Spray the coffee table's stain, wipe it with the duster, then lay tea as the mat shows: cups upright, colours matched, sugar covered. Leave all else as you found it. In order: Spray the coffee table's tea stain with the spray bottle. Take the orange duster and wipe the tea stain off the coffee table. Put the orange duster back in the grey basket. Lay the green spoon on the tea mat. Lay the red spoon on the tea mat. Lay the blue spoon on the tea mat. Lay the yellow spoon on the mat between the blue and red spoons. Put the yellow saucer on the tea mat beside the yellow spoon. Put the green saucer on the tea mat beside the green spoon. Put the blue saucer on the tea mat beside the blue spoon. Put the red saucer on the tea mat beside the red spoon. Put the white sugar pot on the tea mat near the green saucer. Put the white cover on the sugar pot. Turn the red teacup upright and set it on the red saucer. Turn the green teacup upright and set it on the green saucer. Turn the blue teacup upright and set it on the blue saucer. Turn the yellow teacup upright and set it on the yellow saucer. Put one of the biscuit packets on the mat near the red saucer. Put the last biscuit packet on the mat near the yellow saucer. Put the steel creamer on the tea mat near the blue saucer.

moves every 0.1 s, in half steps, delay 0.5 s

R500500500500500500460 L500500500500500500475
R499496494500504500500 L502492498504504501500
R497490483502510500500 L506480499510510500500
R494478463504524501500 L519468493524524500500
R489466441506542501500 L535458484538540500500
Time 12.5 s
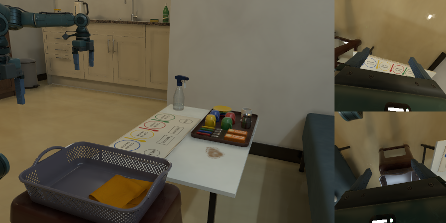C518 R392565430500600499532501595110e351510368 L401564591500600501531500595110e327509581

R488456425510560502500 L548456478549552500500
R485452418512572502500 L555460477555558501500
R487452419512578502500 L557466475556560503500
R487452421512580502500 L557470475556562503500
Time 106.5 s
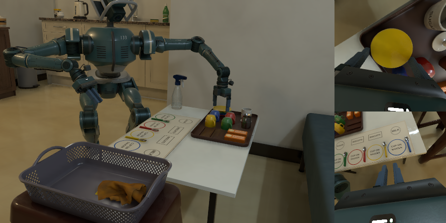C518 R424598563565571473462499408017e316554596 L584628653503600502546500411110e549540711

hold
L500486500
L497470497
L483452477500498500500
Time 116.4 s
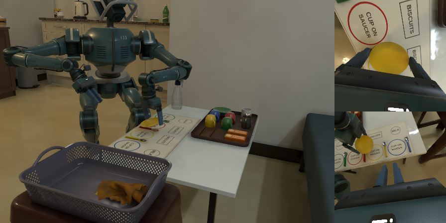C518 R424598563565571473462499408017e316554596 L487626580518598506563493423107e524569635

L500514500500500500510
hold
hold
hold
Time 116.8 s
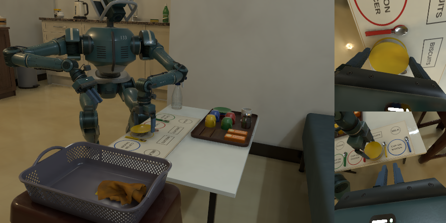C518 R424598563565571473462499408017e316554596 L475633574502600504573501432107e518573633

hold
hold
L507492507
L517482517
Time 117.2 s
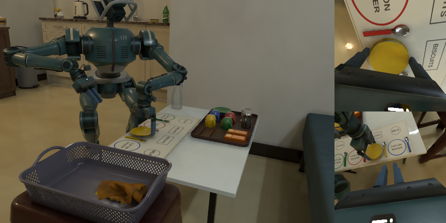C518 R424598563565571473462499408017e316554596 L475636574502600504574501432110e517574633

L537466531
L554456545500498500500
L575456555501494499500
L593464562501492499500
L603472567501490499500
L605478565504490499500
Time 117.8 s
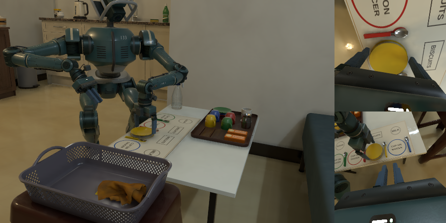C518 R424598563565571473462499408017e316554596 L477634575502600504573501432110e520574635

L603482564504490499500
L606484567503490497500e547464586
L606484567503488497500e541462589
L606486564503488497500e531464585
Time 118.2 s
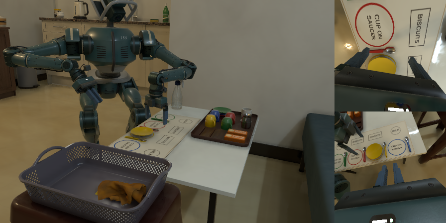C518 R424598563565571473462499408017e316554596 L492626586502600504576501435110e533570647

L606490564504488499500e524466581
L607492565504488499500
L607492565503488497500
L605494565503490497500
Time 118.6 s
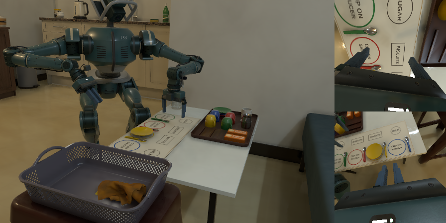C518 R424597563565571473462499408017e316554596 L515621600503600506580501441110e545564665

L607496565503490497500
L607498565503490497500
L606500567503490497500
L602506565501490499500
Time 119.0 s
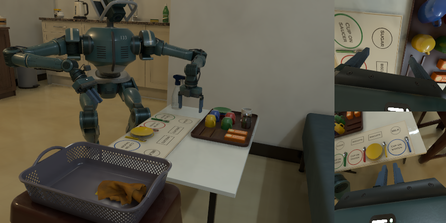C518 R424598563565571473462499408017e316554596 L537619614504600508585501448110e550556683

L590510560501492499500
L576512551500494497500
L549514535
L528514523501498499500
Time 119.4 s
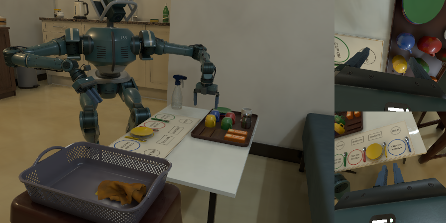C518 R424597563565571473462499408017e316554596 L560618628505599511589500455110e551550696

L511510511
hold
hold
L500500500
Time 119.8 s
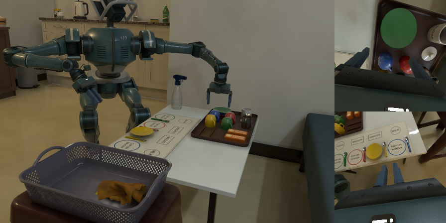C518 R424597563565571473462499408017e316554596 L578619639505599512592500460110e551547703

hold
hold
L501510501
L501520504
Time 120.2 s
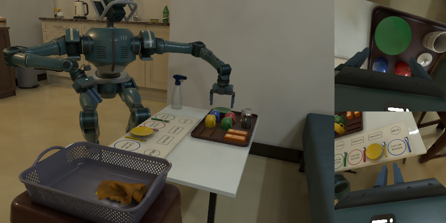C518 R424598563565571473462499408017e316554596 L583622644505599512592500461110e551547703

L503534511
L506540520
L510532527
L511518528
L510508521500498500500
L506504514
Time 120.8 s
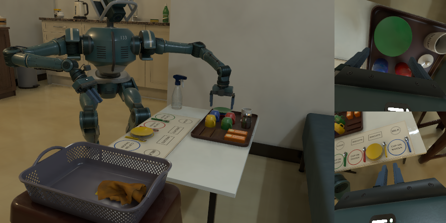C518 R424598563565571473462499408017e316554596 L583625644505599512592500461110e551547703

hold
hold
L500502500
L501502501500500500487
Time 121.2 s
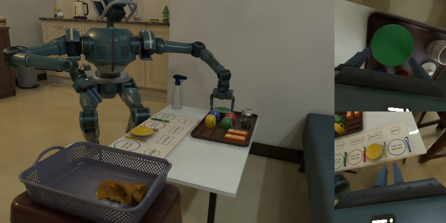C518 R424597563565571473462499408017e316554596 L585630649505599513592500461110e550547704

hold
hold
hold
hold
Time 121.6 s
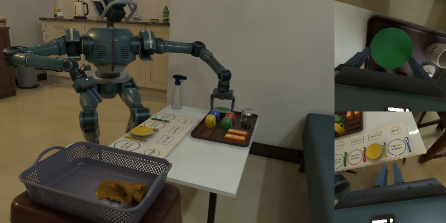C518 R424598563565571473462499408017e316554596 L586631651505599513592500461110e550547705

hold
L500488500
L500474500
L500456500
L500446500
L500450500
L500466500
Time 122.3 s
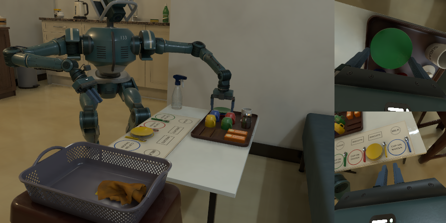C518 R424598563565571473462499408017e316554596 L586631651505599513592500461108e550547705

L497484500
hold
hold
hold
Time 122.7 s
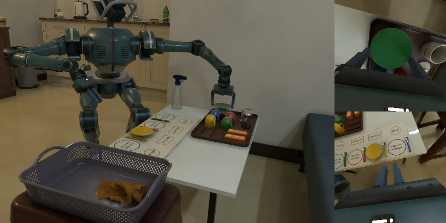C518 R424598563565571473462499408017e316554596 L586623651505599513592500461108e550544707

L489498497
L473498493
L448496490
L424494486
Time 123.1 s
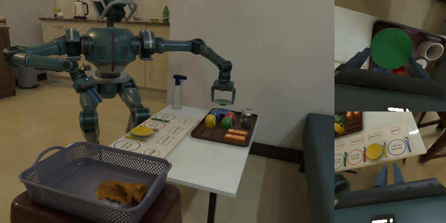C518 R424598563565571473462499408017e316554596 L586618651505599513592500461108e549543709

L402490481
L391490479
L384490477
L381492477
L381490477
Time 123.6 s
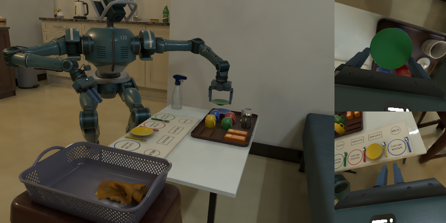C518 R424598563565571473462499408017e316554596 L580618650505599513592500462108e549542710

L383490479501500501500
L384490477
L383490476e510536445
L381490477e507540434
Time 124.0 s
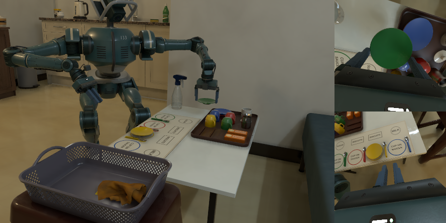C518 R424598563565571473462499408017e316554596 L558616646506599512592499462108e549541711

L387490477e503540421
L398492480501502501500
L417492484
L442496490
